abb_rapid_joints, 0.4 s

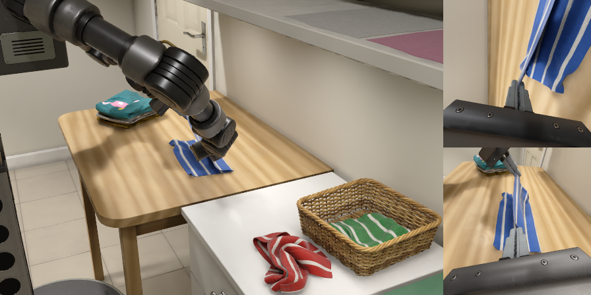R joints 59 52 -109 90 -3 24 -152, 482 -206 85, 18 84 -51, 95 -2 30, 2. L joints 43 18 -80 104 -29 -83 14, 516 45 103, 69 -4 -73, -72 11 -68, 2. Torso joints 864. Camera -36 -1467 691, 37 83 -40, 91 -42 -2
T_ROB_R: MoveAbsJ [58.9,51.6,-108.8,90.1,-3.1,23.8,-151.9], vmax, fine, tool0;
T_ROB_R: g_MoveTo 1.9;
T_ROB_L: MoveAbsJ [43.3,18.4,-80.3,104.2,-29.1,-83.1,13.6], vmax, fine, tool0;
T_ROB_L: g_MoveTo 1.9;
Set_torso [864.1];

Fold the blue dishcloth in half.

T_ROB_R: MoveAbsJ [56.9,51.3,-110.6,90.6,-1.5,22.4,-158.2], vmax, fine, tool0;
T_ROB_R: g_MoveTo 0.4;
T_ROB_L: MoveAbsJ [51.0,18.2,-99.3,104.3,-21.0,-82.5,23.4], vmax, fine, tool0;
T_ROB_L: g_MoveTo 0.0;
